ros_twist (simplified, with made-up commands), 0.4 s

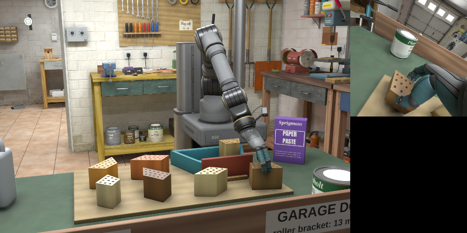R 594 -53 918, 4 29 -96, 98 -21 -2, 44, tips 13 11 104, 18 66 105, 3 67 105. Base. Camera 1501 -549 1286, -95 25 -21, 25 97 -1

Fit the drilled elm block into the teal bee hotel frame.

twist: {linear: {x: -0.001, y: -0.001, z: 0.045}, angular: {x: 0.00, y: 0.00, z: 0.00}}
gripper: {position: 0.029}
thumb: {thumb_x: 0.000, thumb_y: 0.000, thumb_z: 0.000}
index: {index_x: 0.000, index_y: 0.000, index_z: 0.000}
middle: {middle_x: 0.001, middle_y: -0.003, middle_z: 0.000}
cmd_vel: {linear: {x: 0.000, y: 0.000}, angular: {z: 0.000}}
